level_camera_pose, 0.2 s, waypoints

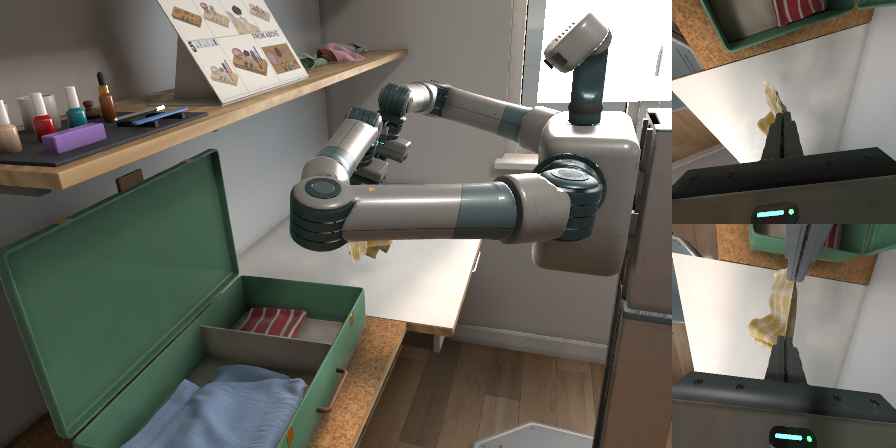R 62 455 1327, -28 95 13, -87 -30 39, 2. L 13 456 1222, -11 88 46, -87 -31 38, 2. Base. Camera 738, -2 38 93, 100 7 0
R515614582472595513413470539002 L503614555489588546413469538002 B500500500

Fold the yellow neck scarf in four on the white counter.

L503614555489588545413469538000 B494556517
